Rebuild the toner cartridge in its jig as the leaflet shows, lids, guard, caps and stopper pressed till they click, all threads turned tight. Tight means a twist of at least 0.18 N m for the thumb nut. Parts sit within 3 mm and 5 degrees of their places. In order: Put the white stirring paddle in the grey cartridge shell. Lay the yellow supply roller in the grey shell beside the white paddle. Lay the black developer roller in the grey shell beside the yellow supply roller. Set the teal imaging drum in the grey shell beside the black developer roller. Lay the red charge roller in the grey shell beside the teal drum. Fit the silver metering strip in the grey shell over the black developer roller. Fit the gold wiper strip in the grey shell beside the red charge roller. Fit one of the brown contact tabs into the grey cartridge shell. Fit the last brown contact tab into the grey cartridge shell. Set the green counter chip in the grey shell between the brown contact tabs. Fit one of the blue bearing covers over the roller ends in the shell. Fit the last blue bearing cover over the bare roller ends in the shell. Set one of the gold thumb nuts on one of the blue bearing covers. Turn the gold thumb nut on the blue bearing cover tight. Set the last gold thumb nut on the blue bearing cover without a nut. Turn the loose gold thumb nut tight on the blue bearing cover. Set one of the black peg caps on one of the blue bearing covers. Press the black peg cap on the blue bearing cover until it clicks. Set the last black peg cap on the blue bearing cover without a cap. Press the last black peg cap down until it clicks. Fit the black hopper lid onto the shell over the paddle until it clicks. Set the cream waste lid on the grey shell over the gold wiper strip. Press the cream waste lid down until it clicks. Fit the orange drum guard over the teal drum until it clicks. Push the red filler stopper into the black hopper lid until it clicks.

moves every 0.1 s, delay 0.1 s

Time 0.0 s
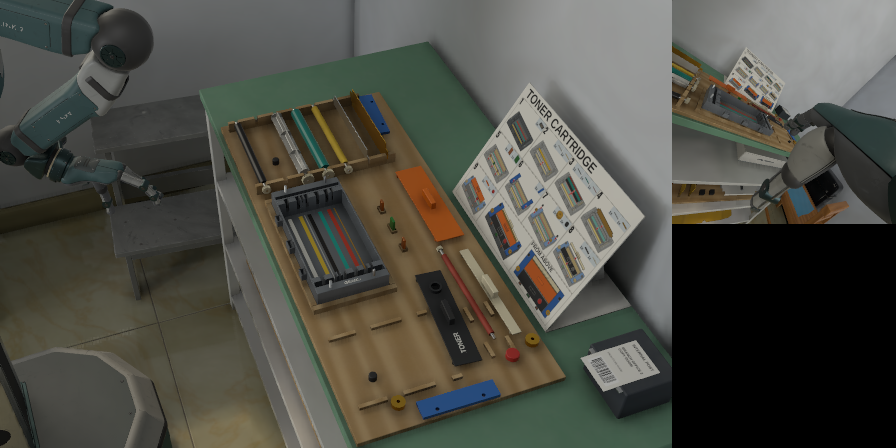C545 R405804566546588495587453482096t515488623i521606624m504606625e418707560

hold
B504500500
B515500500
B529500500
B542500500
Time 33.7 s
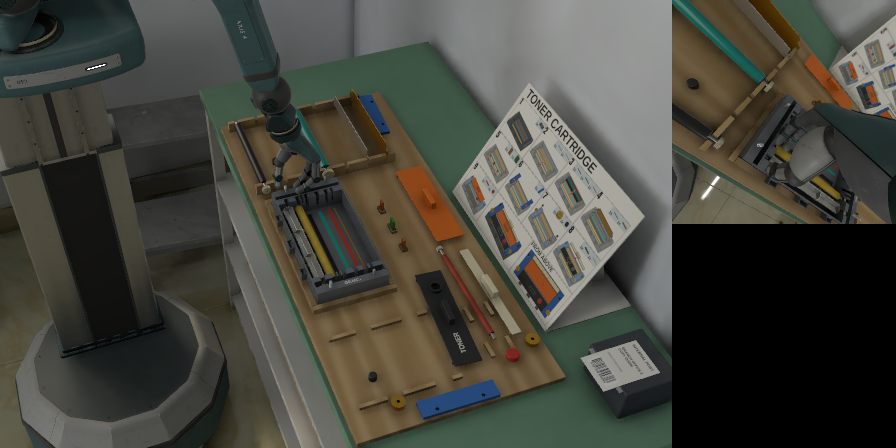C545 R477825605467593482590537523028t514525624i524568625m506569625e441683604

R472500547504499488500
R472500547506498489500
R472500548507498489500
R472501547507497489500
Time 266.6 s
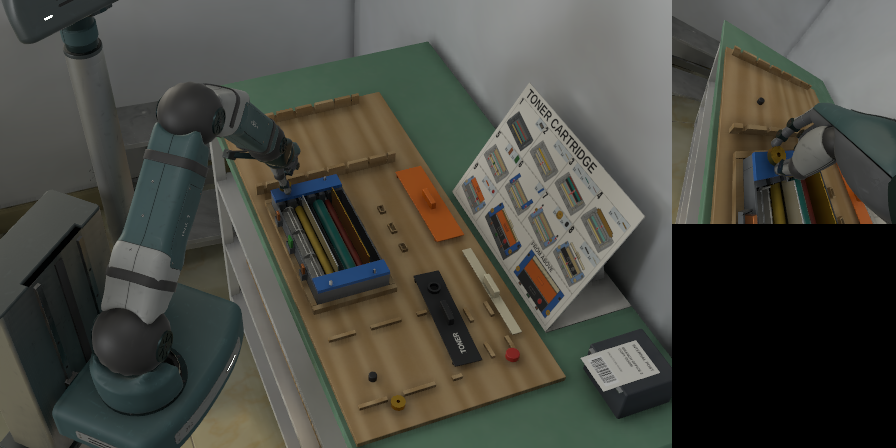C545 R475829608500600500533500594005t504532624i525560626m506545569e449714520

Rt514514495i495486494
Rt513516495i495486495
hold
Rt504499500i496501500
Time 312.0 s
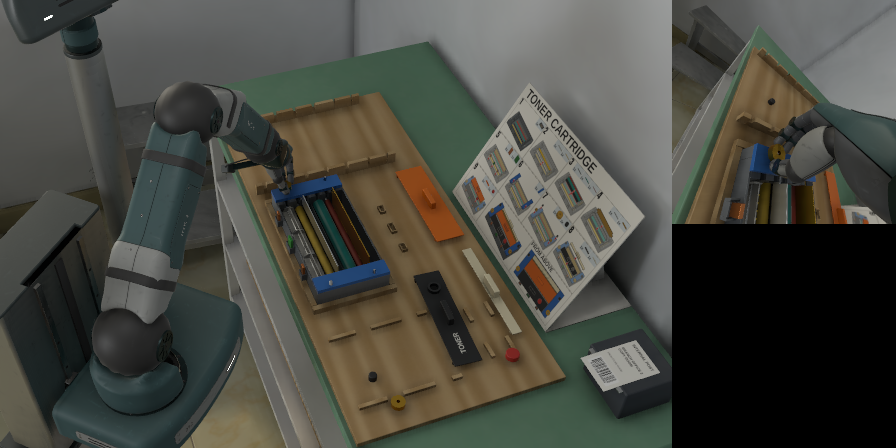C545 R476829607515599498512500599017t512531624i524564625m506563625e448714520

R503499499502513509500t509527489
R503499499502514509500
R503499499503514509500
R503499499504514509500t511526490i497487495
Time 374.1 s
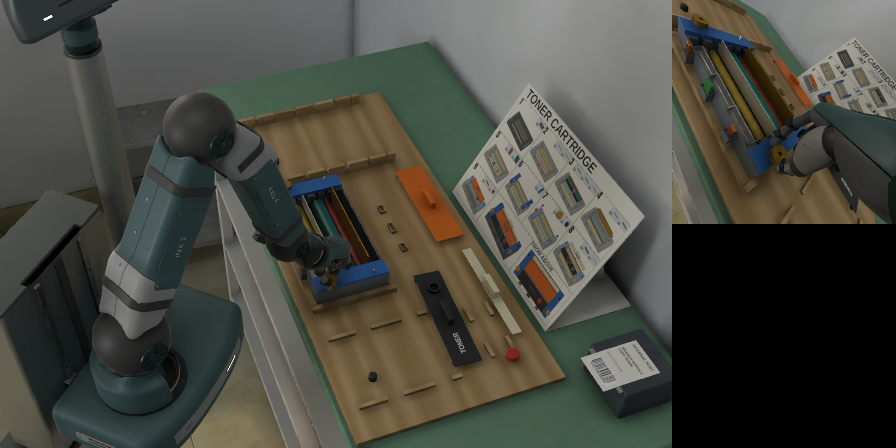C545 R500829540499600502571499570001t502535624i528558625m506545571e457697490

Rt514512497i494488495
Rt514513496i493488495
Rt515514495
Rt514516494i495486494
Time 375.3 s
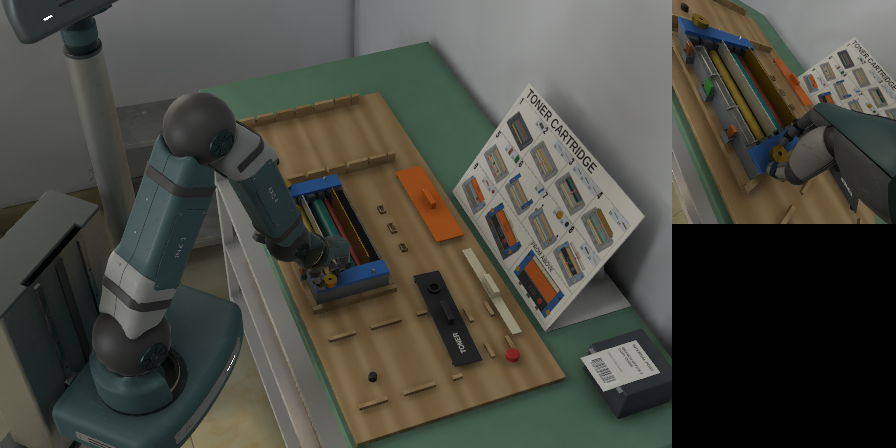C545 R500829540499600502571499570016t514526624i516569625m506545571e457697490

Rt486507500i512493500
Rt493508499i507492499
Rt503511499i499489498
Rt510515498i493486496
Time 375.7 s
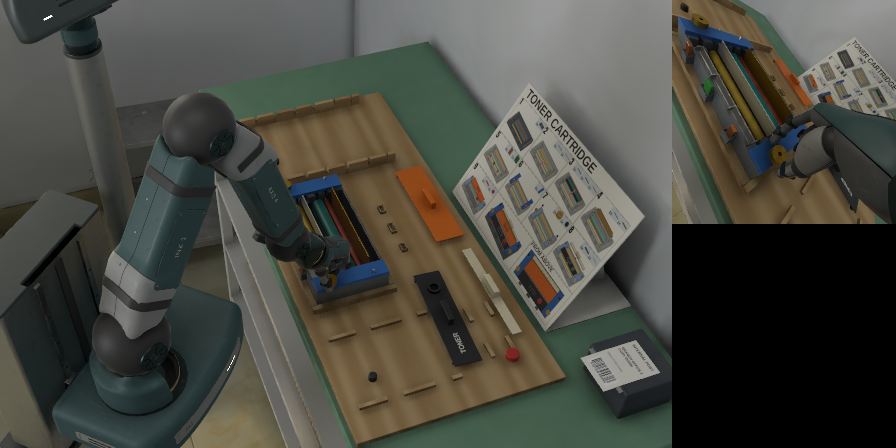C545 R500829540499600502571499570005t499533624i531561625m506545571e457697490

Rt512516497i492485495
Rt514511498i494489496
hold
Rt514511497i494489495
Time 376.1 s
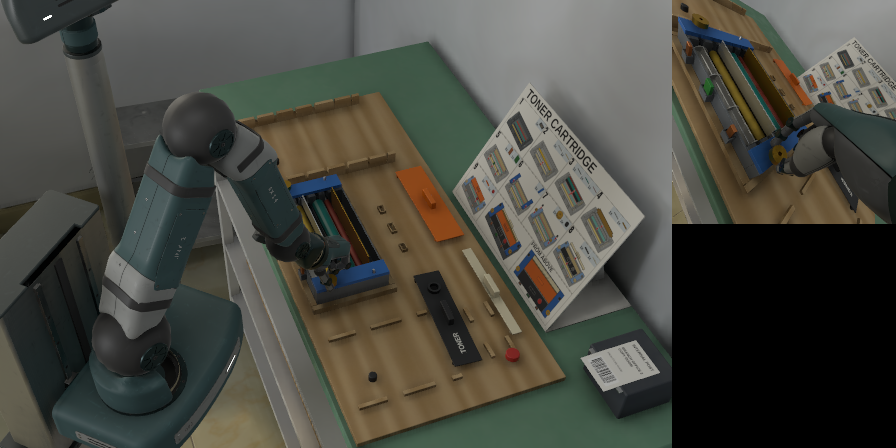C545 R500829540499600502571499570002t502535624i527559625m506545571e457697490

Rt514512496
Rt514514495i493488494
Rt514515495
Rt513516495i495486495
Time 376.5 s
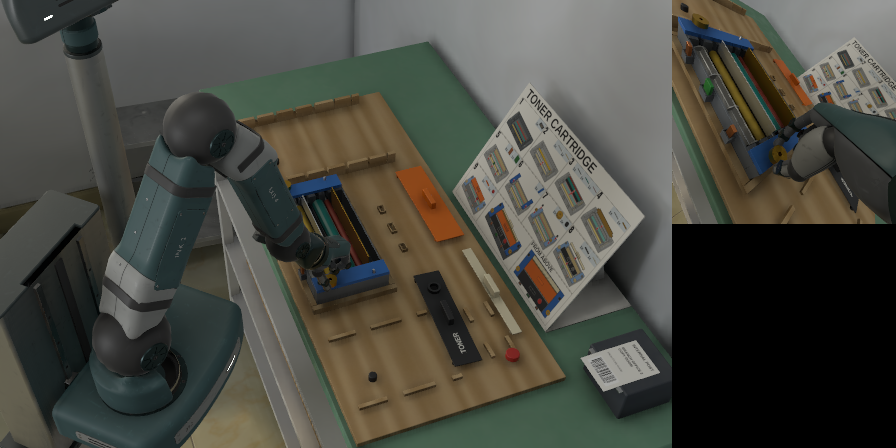C545 R500829541499600502571499571008t507531624i521562625m506545571e457697490

Rt512518494
hold
Rt502499499i498502500
Rt500496500i499505500
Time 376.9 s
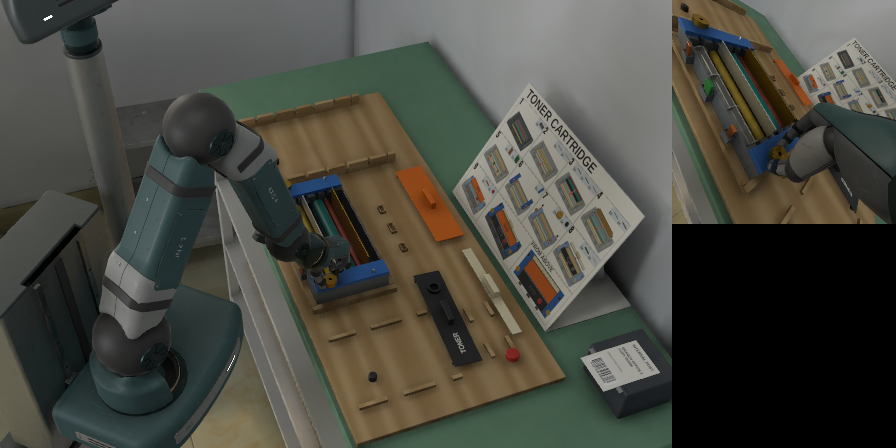C545 R500829540499600502571499571010t515529624i516565625m506545571e457697490

Rt499496500i501504500
Rt494499500i506502500
Rt488502500i511498500
Rt485506500i513494500
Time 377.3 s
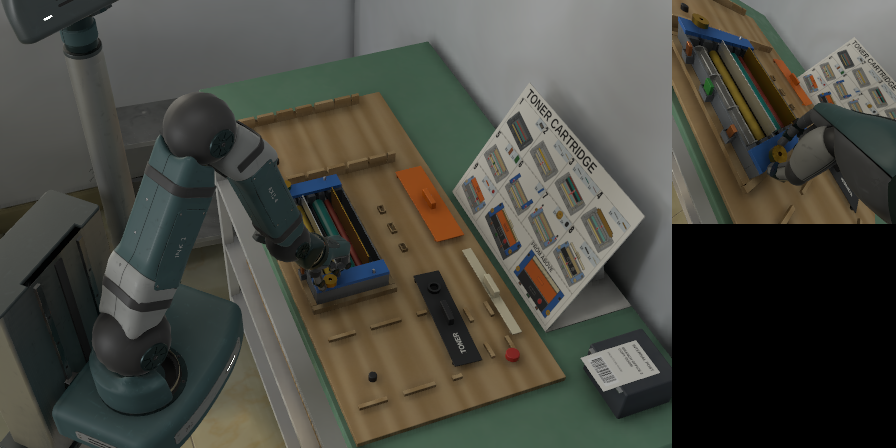C545 R500829540499600502571499570016t511526624i519569625m506545571e457697490

Rt490508499i510493499
Rt499510499i502491498
Rt508514499i495487497
Rt512516498i492484496
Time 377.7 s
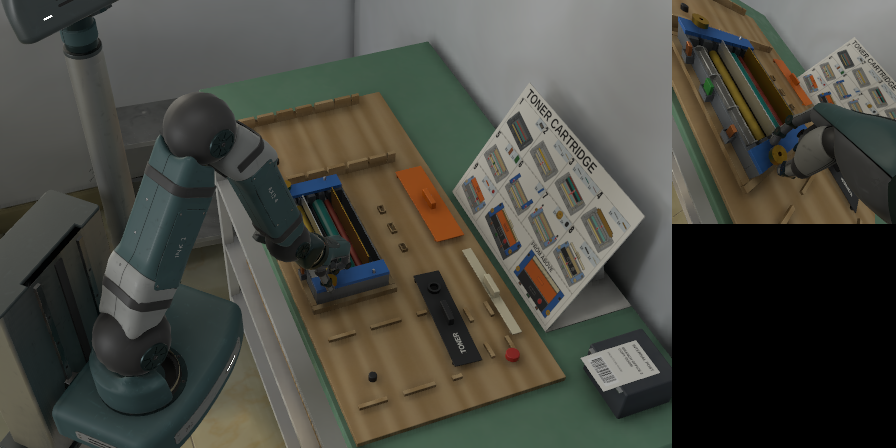C545 R500829540499600502571499570003t500534624i530559624m506545571e457697490

Rt514511499i494488497
R500501500t514510498i494489496
Rt514511497i494489495
Rt514512496i494488494
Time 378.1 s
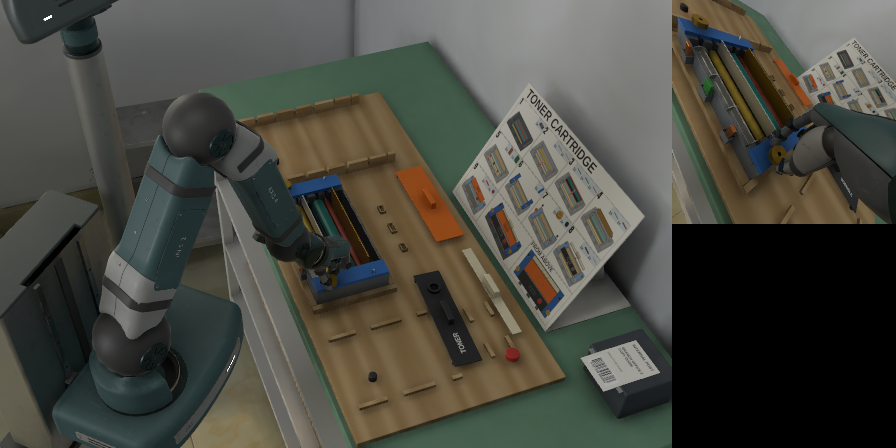C545 R500829540500600502571499570003t503534625i527559625m506545571e457697490

Rt514514495i494488494
Rt514515495i494487494
Rt514516495
Rt513517494i496485494
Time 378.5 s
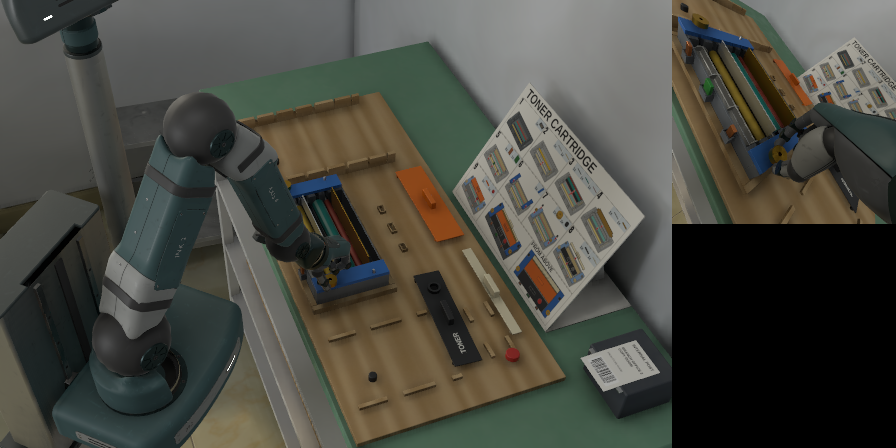C545 R500829541499600502571499570008t508530624i520563625m506545571e457697490

Ri498485495
Rt504500499i497501500
Rt501497499i499504500
Rt500496500i500505500
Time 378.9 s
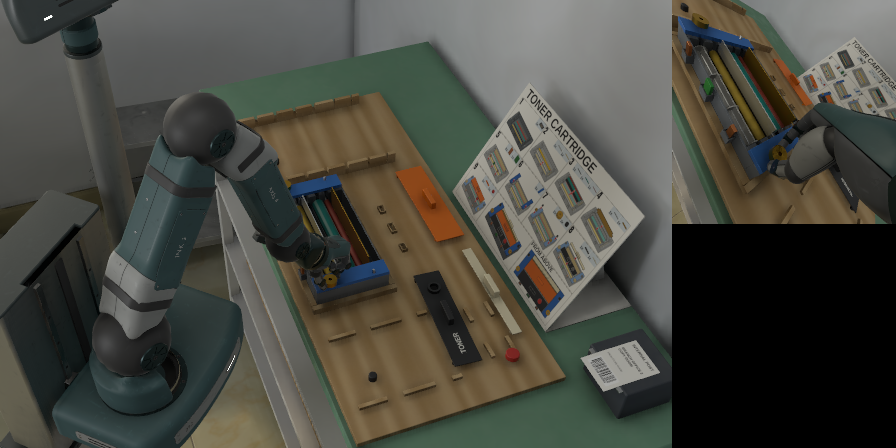C545 R500829540499600502571499571011t515529624i515565625m506545571e457697490

Rt496498500i504503500
Rt490501500i509500500
Rt486505500i513495500
Rt487507500i512493500
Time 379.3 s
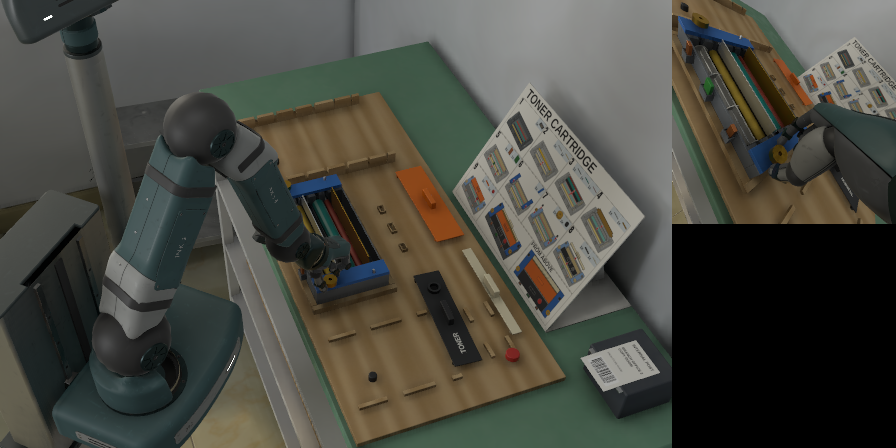C545 R500830540499600502571499570015t508526624i522568625m506545571e458697490

Rt495509500i506492499
Rt505512499i498488498
Rt512516498i493485496
Rt515511499i493488496
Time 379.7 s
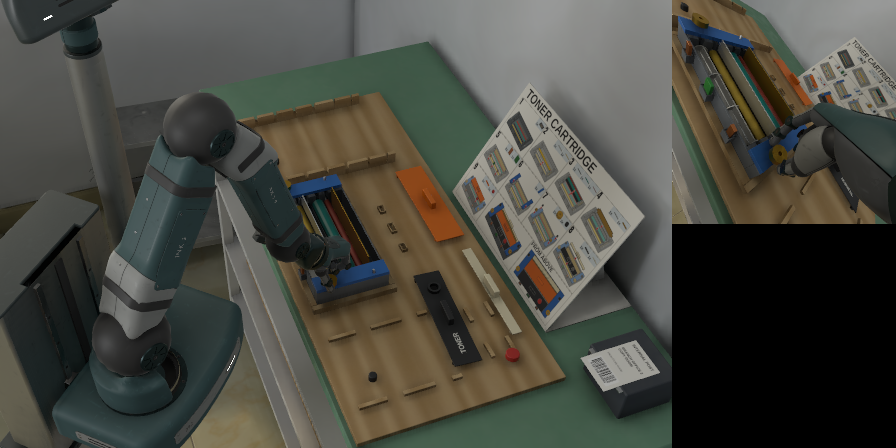C545 R500830540499600502571499570001t501535624i529559625m506545571e458697490

hold
Rt514511498
Rt514512497i494488495
Rt514513496i493488495
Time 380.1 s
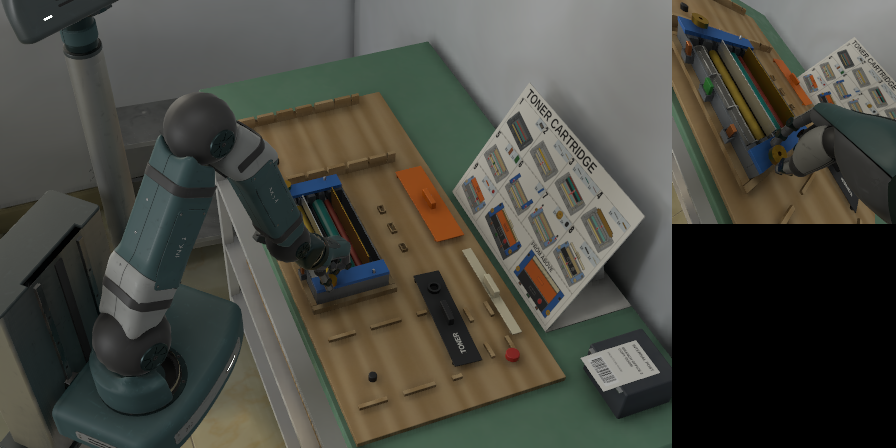C545 R500829540499600502571499570003t503534625i527559625m506545571e457697490

Rt514514495i493487494
Rt514515494i494486494
Rt514517494i496485494
Ri497485494
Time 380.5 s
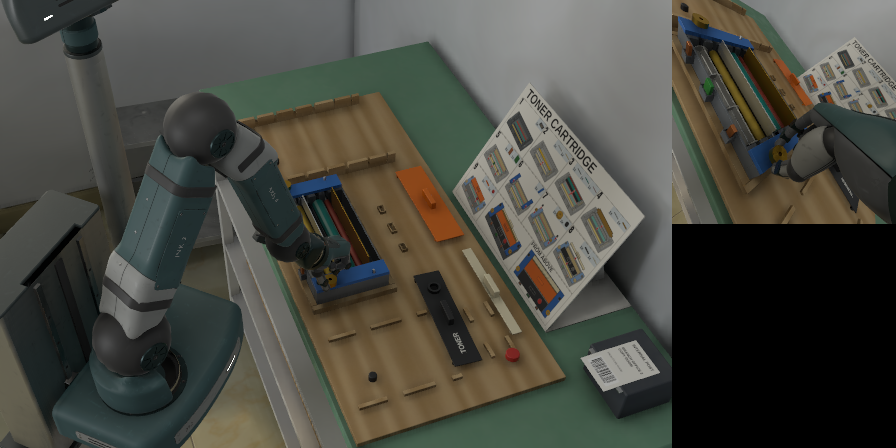C545 R500830541499600502571499571009t509530624i519563625m506545571e457697490

Rt504501500i496501500
Rt502498499i498503499
Rt501496499i500504499
Rt498497499i502503499
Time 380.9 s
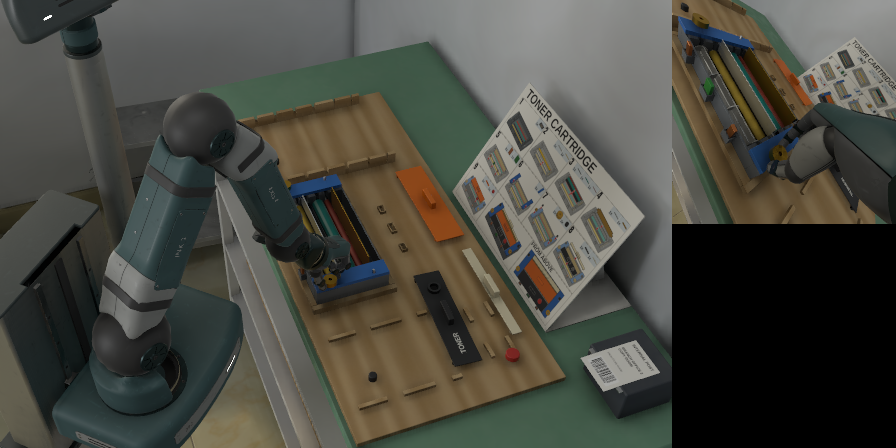C545 R500830540499600502571499571013t515527624i515567625m506545571e457697490

Rt492499500i507501500
Rt487504500i512497501
Rt486507500i513494500
Rt492508500i509492500
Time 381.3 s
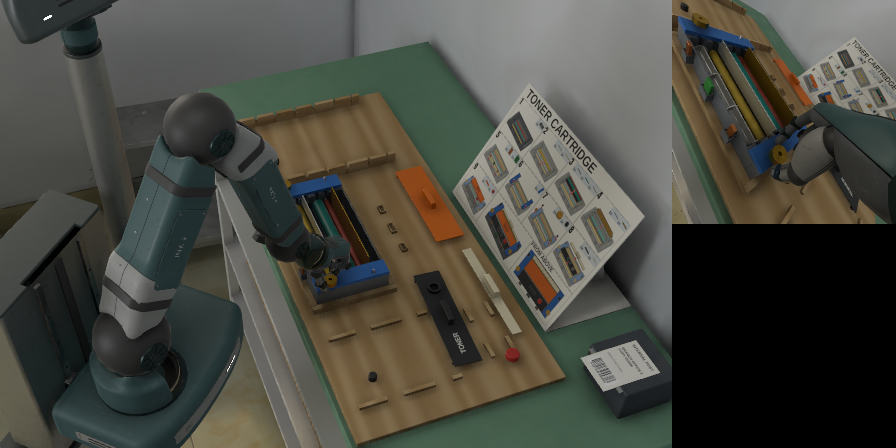C545 R500830540499600502571499570013t505527624i525567625m506545571e458697490

Rt501511500i501490499
Rt509514499i494486497
Rt513516497i492485495
Rt514510499i493488496
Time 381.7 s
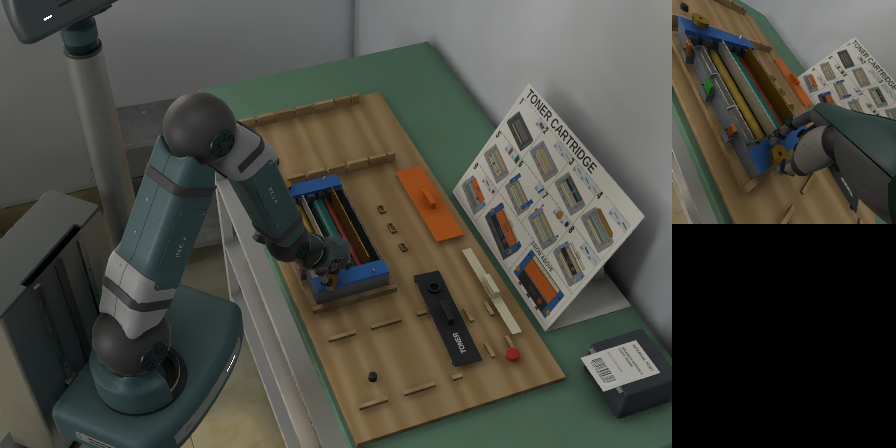C545 R500830540499600502571499570001t501535624i529559625m506545571e458697490

Rt514510498i494489495
Rt514511497i494488495
Rt514513496i494488494
Rt514514495i494487494
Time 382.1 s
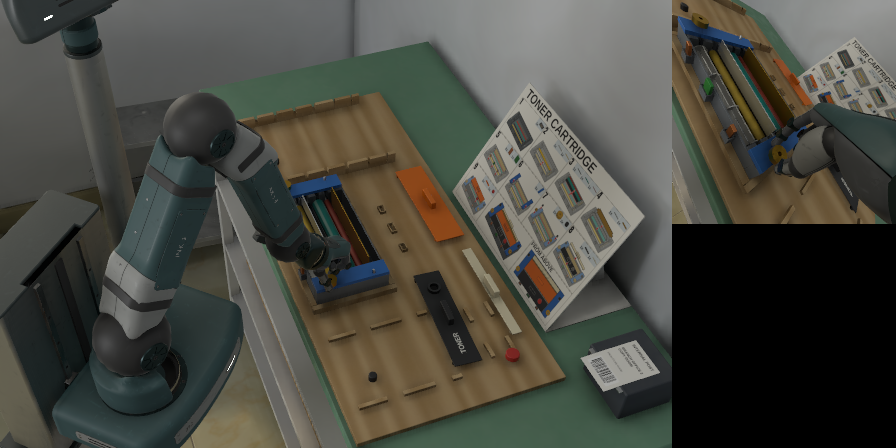C545 R500830540499600502571499570004t504533625i526560625m506545571e457697490

Rt514515495i494487494
Rt513516494
Rt512518494i497485494
Ri499484495
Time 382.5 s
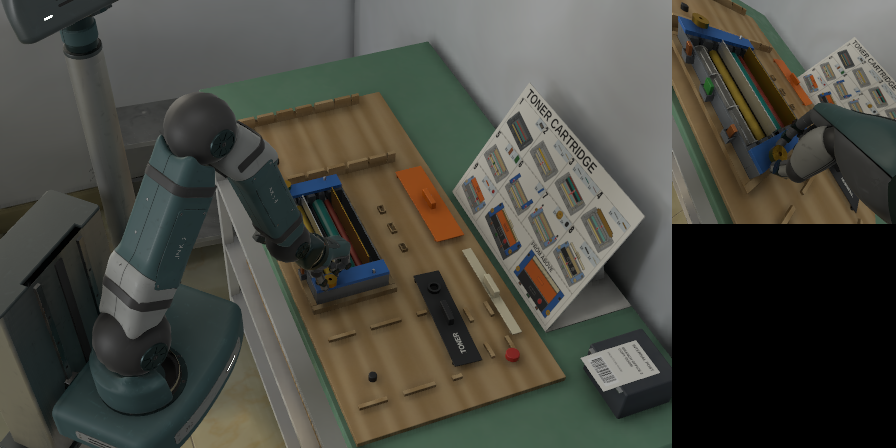C545 R500830541499600502571499571009t510530624i519564625m506545571e458697490

Rt503499500i498501500
Rt501496499i499504500
Rt499496500i500504500
Rt495498500i505502500
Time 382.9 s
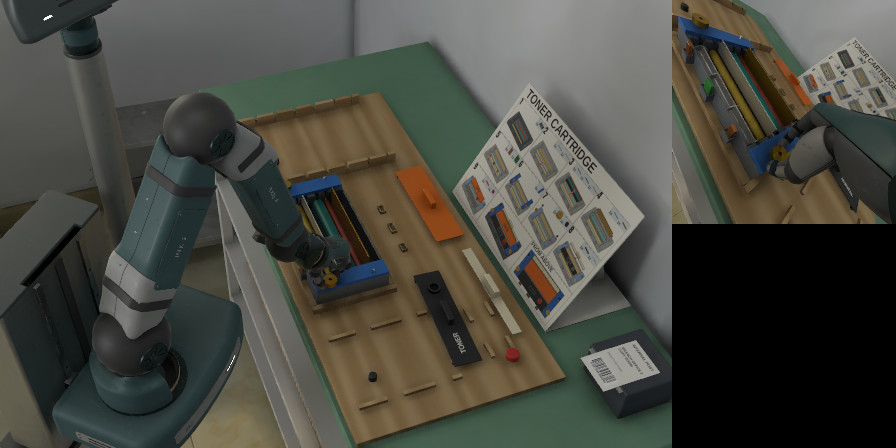C545 R500830540499600502571499570014t515527624i515567625m506545571e458697490

Rt489502500i511499500
Rt485506500i513495500
Rt488508500i511493500
Rt497509499i504491499
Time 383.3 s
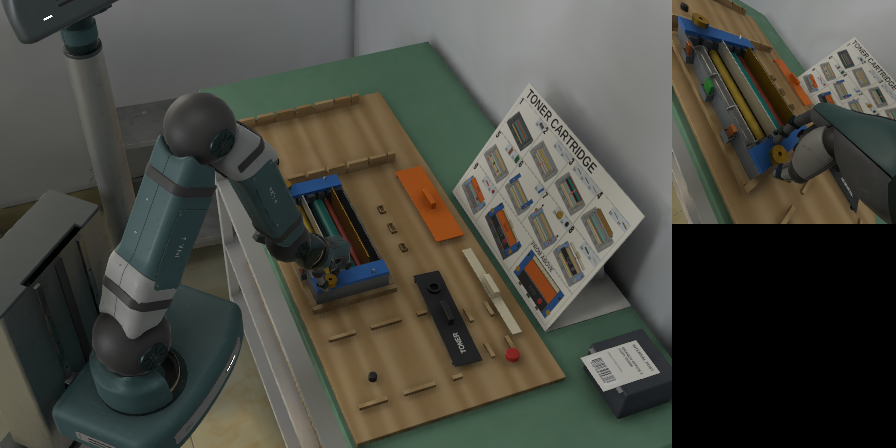C545 R500830540499600502571499570011t502529625i528565625m506545571e458697490

Rt507513498i496488497
Rt512516497i492485495
Rt514511499i493488496
hold
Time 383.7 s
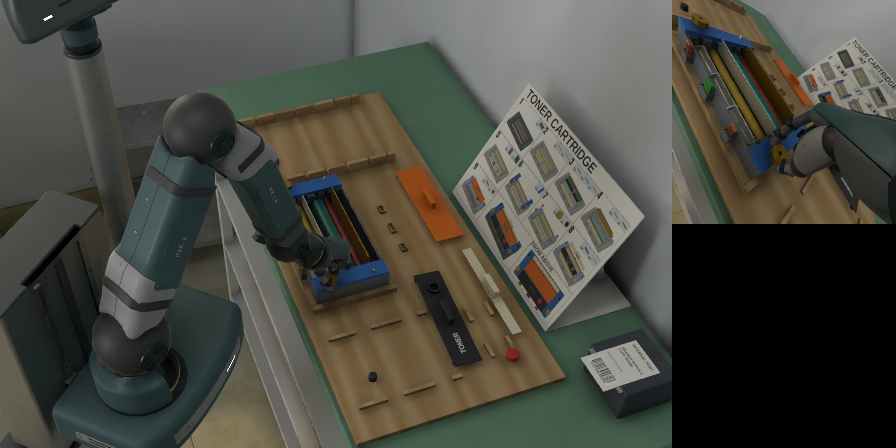C545 R500830540499600502571499570001t502535624i528559625m506545571e458697490

Rt514511498i494489496
Rt514512497i494488495
Rt514513495i493488494
Rt514514495
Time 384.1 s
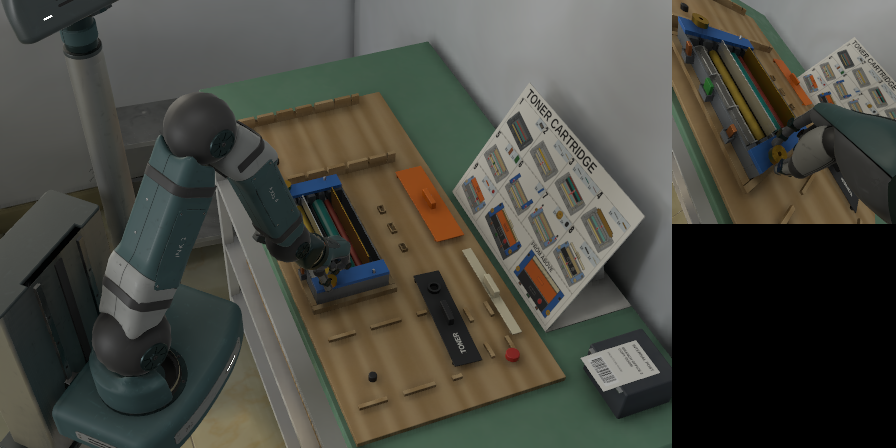C545 R500829540499600502571499570005t504533625i525561625m506545571e457697490

Rt514516494i495486494
Ri496485494
Rt511518494
Rt503500500i497501500
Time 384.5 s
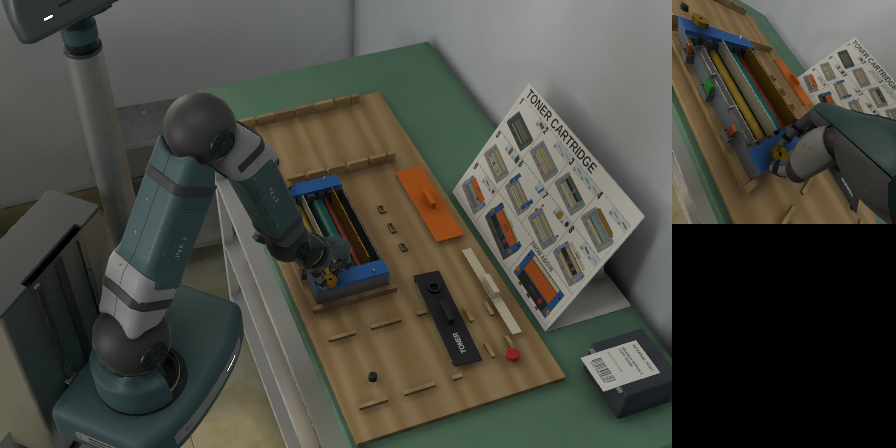C545 R500830541499600502571499571010t513529624i516564625m506545571e458697491

Rt501498499i500503500
Rt500496499i500505500
Rt497498500i503503500
Rt491500500i508500500
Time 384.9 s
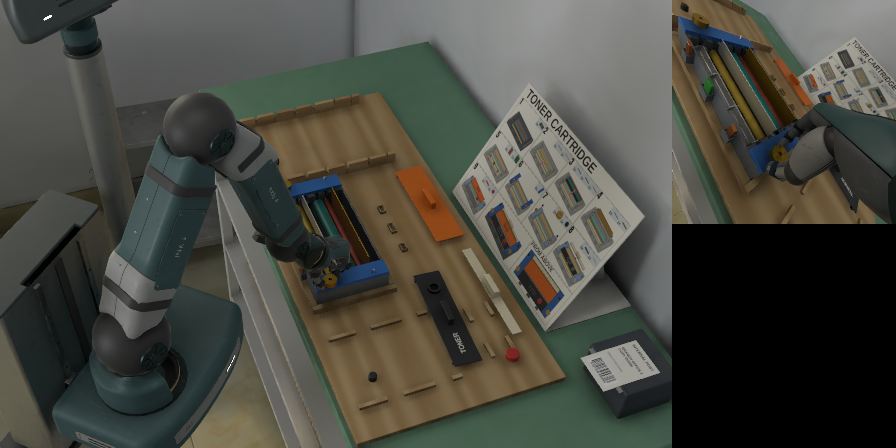C545 R500830540499600502571499570014t515527624i515567625m506545571e458697490

Rt487504500i513496500
Rt487507500i513493500
Rt493508500i507492500
Rt502511499i498489498
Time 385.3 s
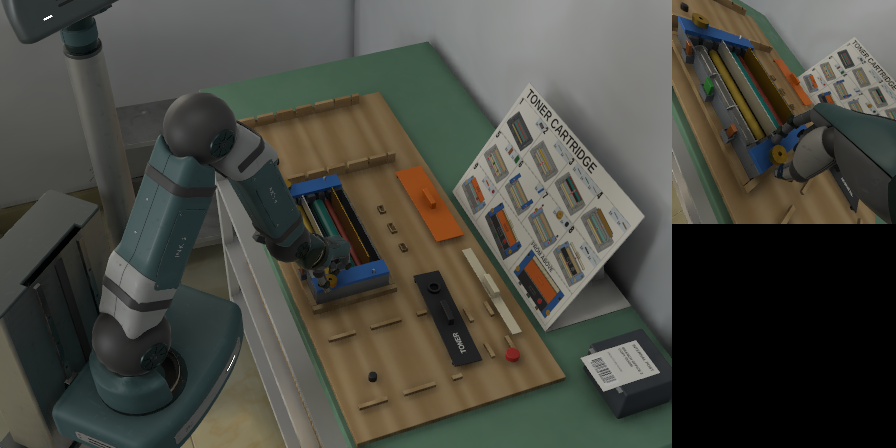C545 R500830540499600502571499570009t500530624i530564625m506545571e458697490

Rt510515498i493485496
Rt512516497i492485494
Rt514511499i494488496
Rt514511498i494489495
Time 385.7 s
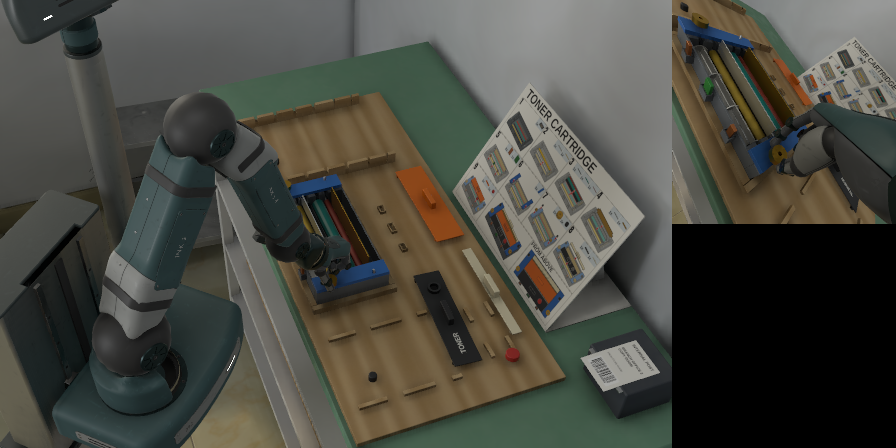C545 R500830540499600502571499570001t502535624i528559625m506545571e458697490

Rt514511497i494489495
Rt514512496i493488494
Rt514514495
Rt514515495i495486495
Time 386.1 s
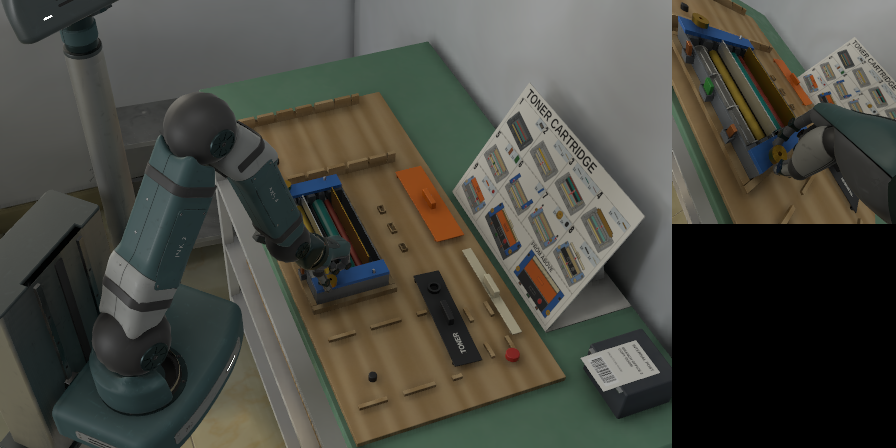C545 R500830541499600502571499571007t506531624i523562625m506545571e458697490

Rt513517494i496485494
hold
Ri499484495
Rt502499499i498502500
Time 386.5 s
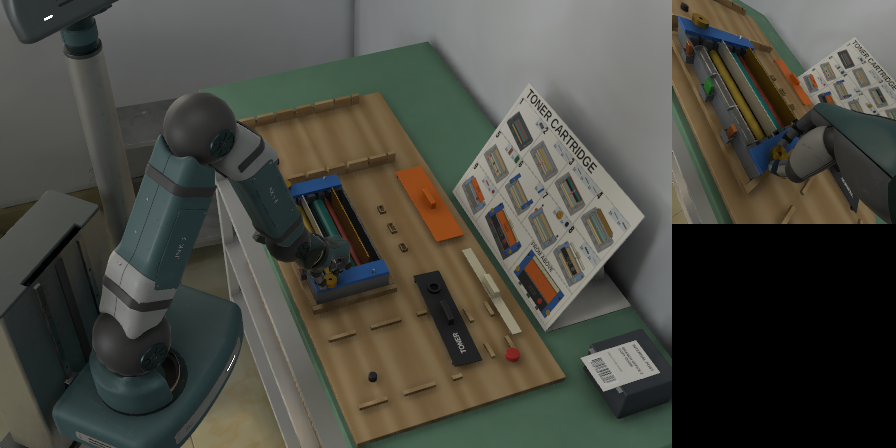C545 R500830541499600502571499571010t514529624i516564625m506545571e458697491

Rt501496499i499505500
Rt499496500i501504500
Rt494499500i506502500
Rt488503500i511498500
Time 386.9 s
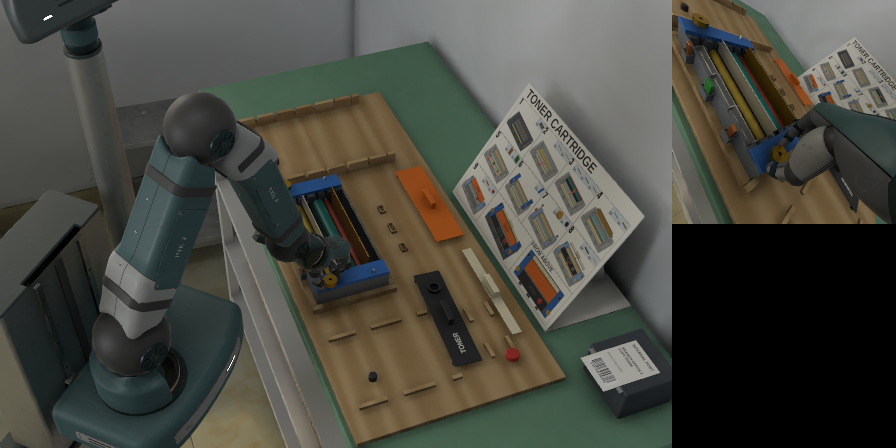C545 R500830540499600502571499570016t514526624i516568625m506545571e458697490

Rt485507500i513494500
Rt490508500i510493500
Rt498510500i502491499
Rt508513499i495487497
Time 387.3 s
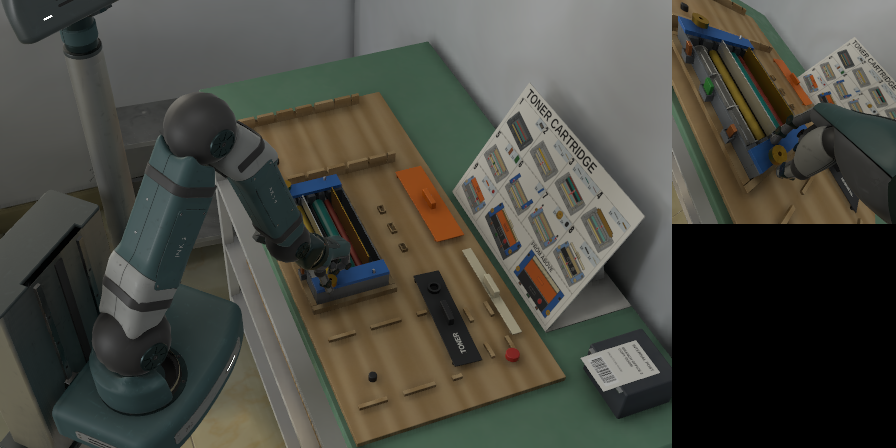C545 R500830540499600502571499570006t499532624i530562625m506545571e458697490

Rt512515497i492484494
Rt515510499i494488496
Rt514510498
Ri494489495
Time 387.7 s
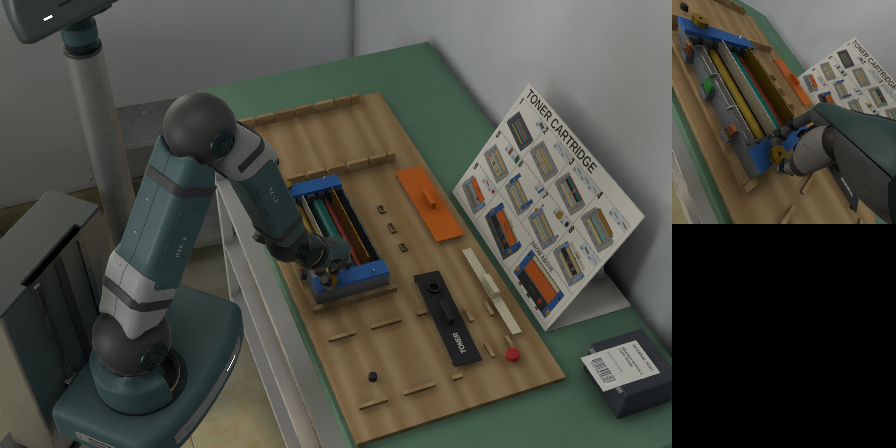C545 R500830540499600502571499570002t503535625i528559625m506545571e458697490

Rt514512496i493488494
hold
Rt514515495i494487494
Rt514516494
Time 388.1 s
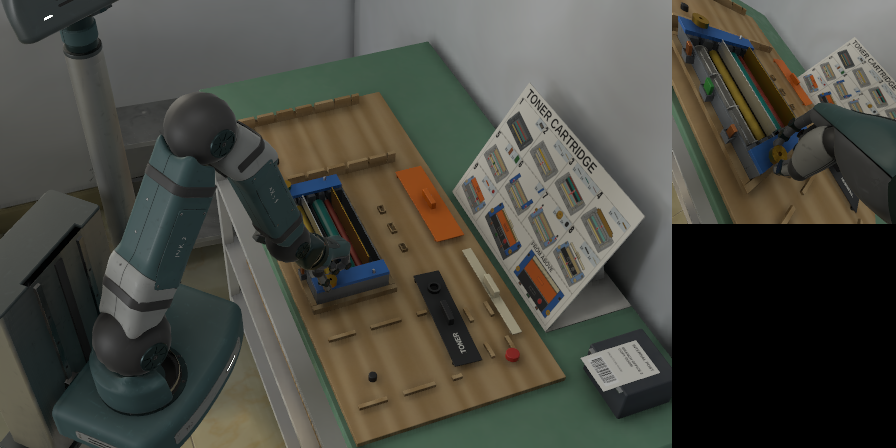C545 R500830541499600502571499571006t505532624i523562625m506545571e458697490

Ri496485495
Rt511518494
Rt506516495i500486495
Rt504507498i500494498
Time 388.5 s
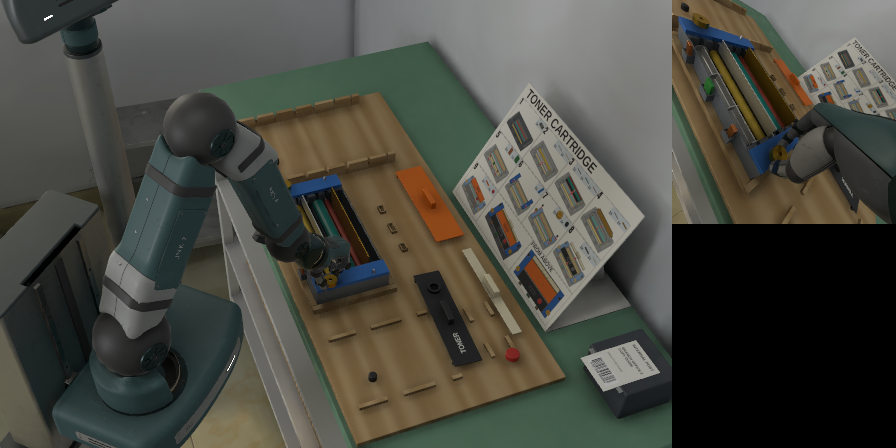C545 R500830541499600502571499571009t512530624i516564625m506545571e458697491

Rt503497500i500503500
Rt503496500i499505500
hold
hold
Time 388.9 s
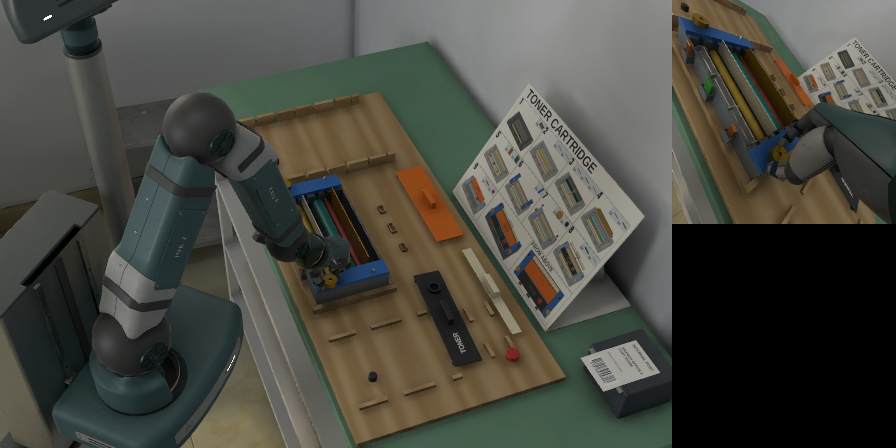C545 R500830540499600502571499571014t515526624i515568625m506545571e457697490

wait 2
Rm500500501
Rt500499500m500499503
Rm500499503
Rm500500501
Rt500496501i501504501m499500504
Rt500485502i500517502m499502519
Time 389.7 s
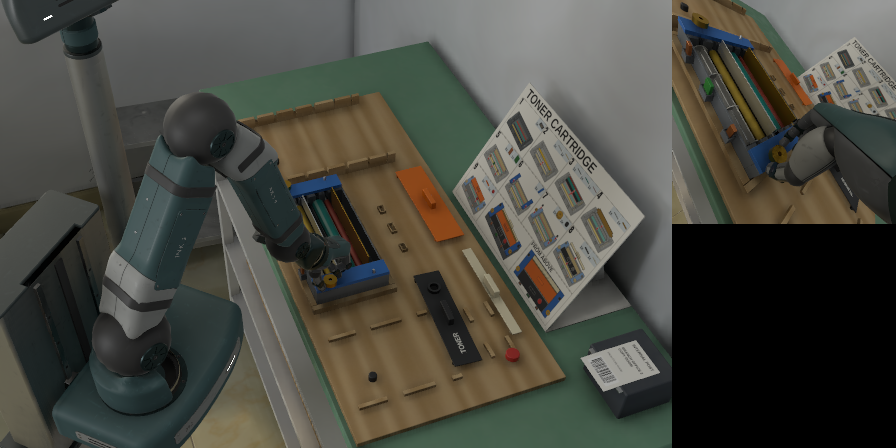C545 R500830540499600502571499570016t515525624i515569625m507544573e458697490

Rt501476501i505527501m498527544
Rt501469498i505524499m498552545
Ri506516498m501552528
Ri505508499m502537508
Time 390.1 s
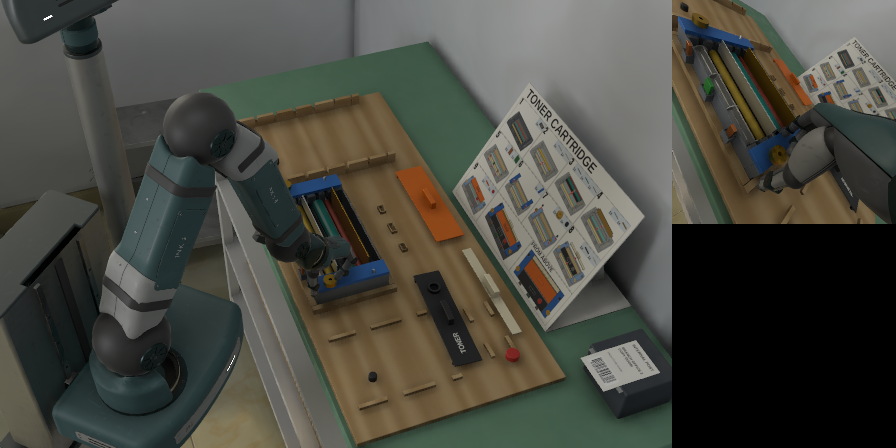C545 R500830540499600502571499570064t515501626i519595627m504567617e458697490

Rt500495499i503505499m502518501
Ri502504499
hold
hold
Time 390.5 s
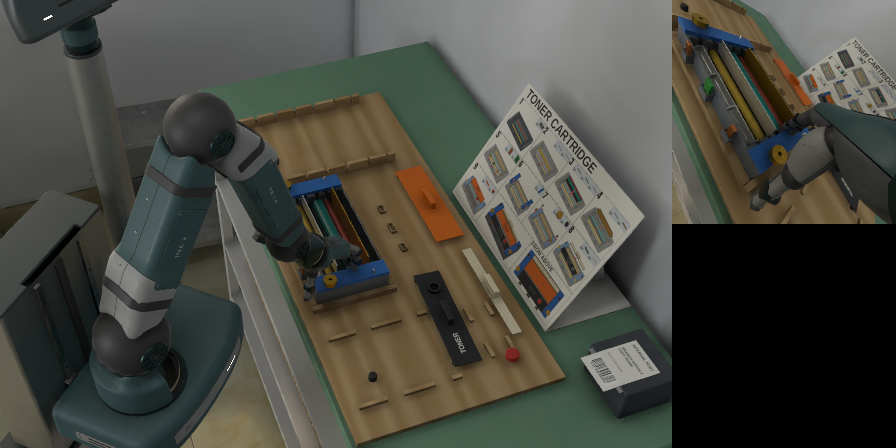C545 R500830540499600502571499570096t515488623i524605624m506606626e458697490

R500499501497494497500t500509501i500489501m500491499
R500498501494488495500t500511501i500488501m500488499
R499498501493486493500t500514501i500487500m500489500
R498499501494486492500t500512500i500489500m500488500
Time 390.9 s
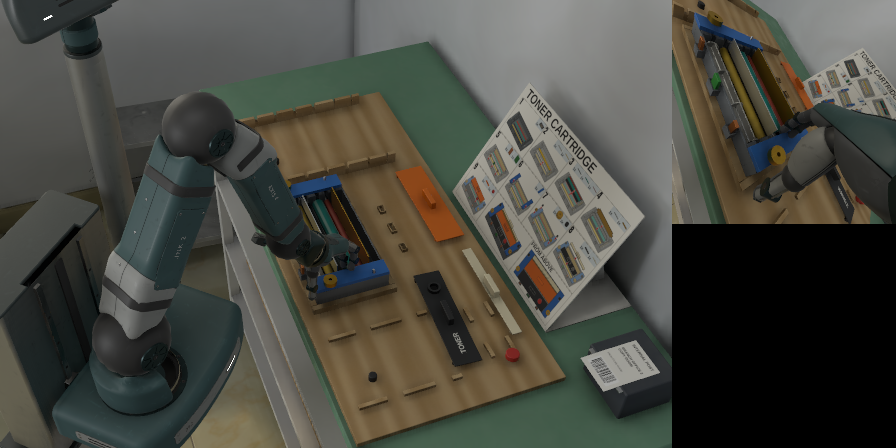C545 R500829541505600496563500578083t516498624i524594625m506596625e457697490

R498500501495486492500t499512500i500488500m500488500
R498500501495486492500t499512500i500488500m500488500
R497501500495487491500t500512500i500489500m500488500
R496501500496488492500t500501500i501498500m500499500
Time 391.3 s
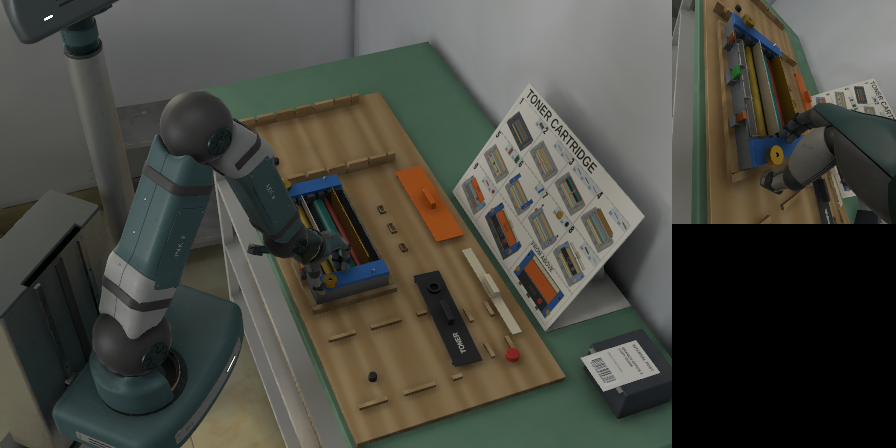C545 R501829541519598491545499589055t515512625i523584626m506582625e456697491

R497500500497492495500t501505499i500496499m500498499
R499500500499497498500t501512498i500494499m500494499
Rt500503500i500495500m500495500
Rt500502501i500496501m500496501
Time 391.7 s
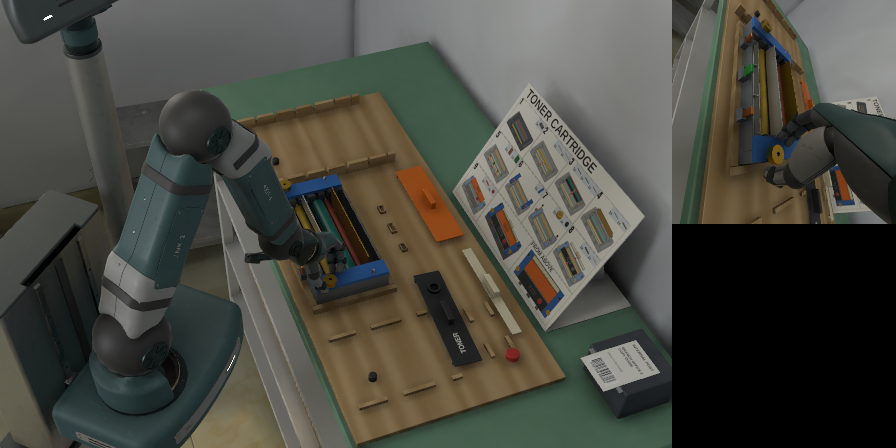C545 R500829541526596490537500593038t516522624i523575625m506575625e456697491

Rt500499500i500500501m500500501
Rt500507499i500497499m500497499
Rt501513497i500494498m500494498
Rt501513498i500494499m500494499
Rt499494501i500502501m500501501
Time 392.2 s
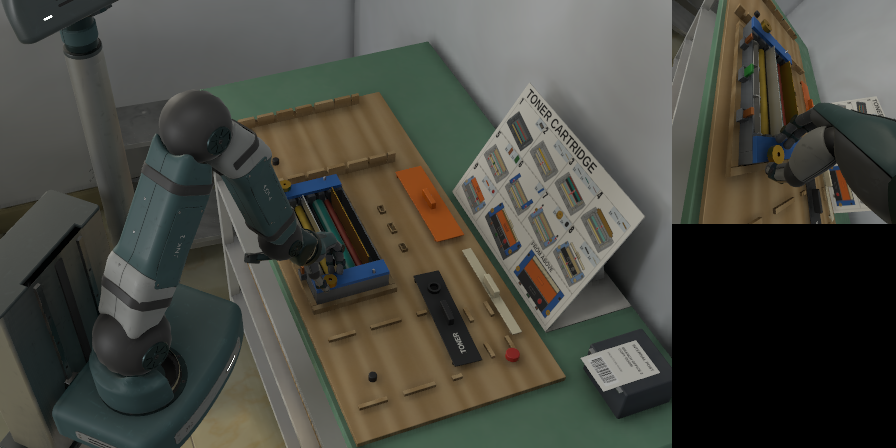C545 R500829541526596490537500593032t516525624i524572625m506573625e456697491

Rt499491501
Rt499490502
Rt500497501
hold
